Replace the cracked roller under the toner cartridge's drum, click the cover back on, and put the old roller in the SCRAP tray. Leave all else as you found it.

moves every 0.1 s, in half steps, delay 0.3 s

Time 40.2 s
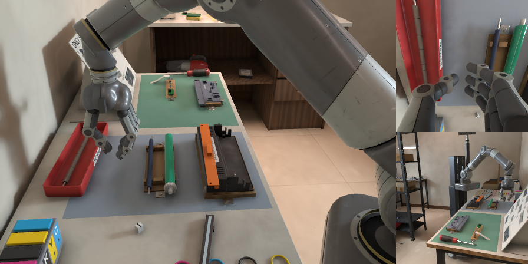C530 R453618431505600499600495509014t500480676i530518678m500518678r470518678e516510369

R542502514503498493500
R524502506
R510500502
hold
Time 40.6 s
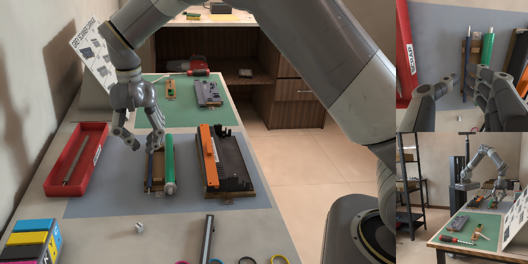C530 R467619436511599501599489511014t500480676i530518678m500518678r470518678e519507369

hold
hold
hold
hold
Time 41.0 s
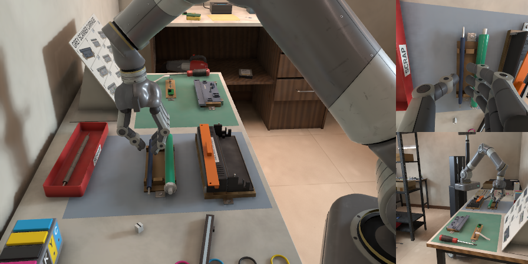C530 R469619436512599501599488511014t500480676i530518678m500518678r470518678e520507369

hold
R501510498
R502520496501500498500
R501530494
R501532492
R504528495
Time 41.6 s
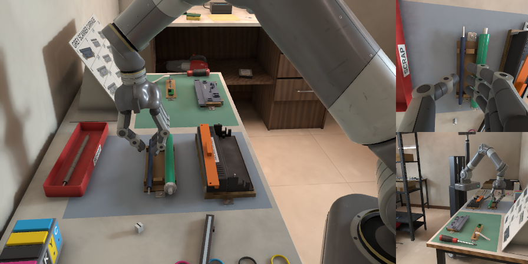C530 R469621435512599501599487511014t500480676i530518678m500518678r470518678e519507369

R503522499
R502518501
R502516501
hold
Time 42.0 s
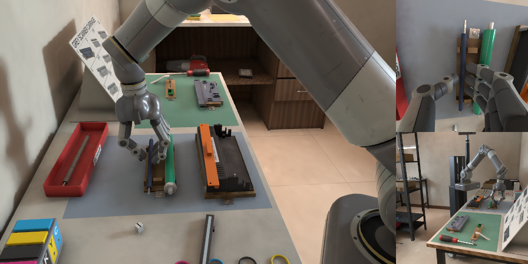C530 R469627434513599502599487511014t500480676i530518678m500518678r470518678e517509369

hold
R500500500
Rt500505500i500496500m500496500r500496500
hold
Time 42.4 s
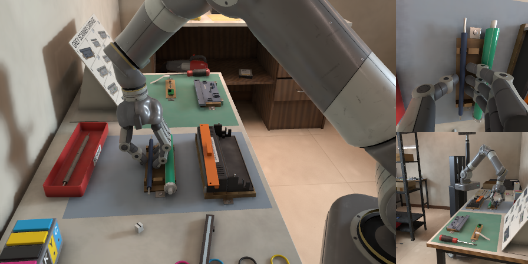C530 R470630435513599502599487511014t500480676i530518678m500518678r470518678e516510370

Ri500496500
Rt500501500i500501500m500501500r500501500
Rt500512495i500495498m500494498r500494498
Rt500524488i500488495m500488495r500488495
Rt500531482i500482492m500482492r500482492
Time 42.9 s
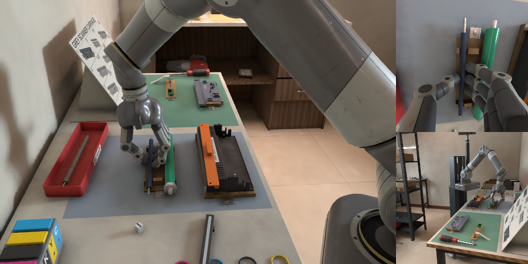C530 R470630435513599502599487511009t500483676i530515678m500515678r470516678e516510370

Rt500529483
Rm500482493r500482493
Rt500528484i500482492
hold
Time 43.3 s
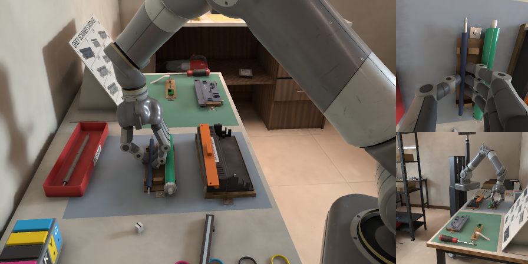C530 R470630435513599502599487511005t500487674i530515678m500515678r470515677e516510370

hold
R500490500
R500480500
R504466500
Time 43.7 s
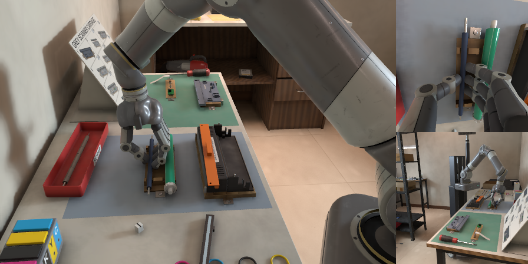C530 R470630435513599502599487511005t500487674i530515678m500515678r470515678e516510370

R511456500
R519440502
R527432503
R543436506498500504500
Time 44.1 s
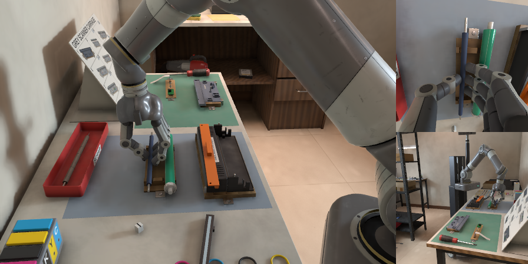C530 R470624435512599502599487511005t500487674i530515677m500515678r470515678e519507368

R566450510498500505500
R586472512499500508500
R598490511498500510500
R603498511497500512500
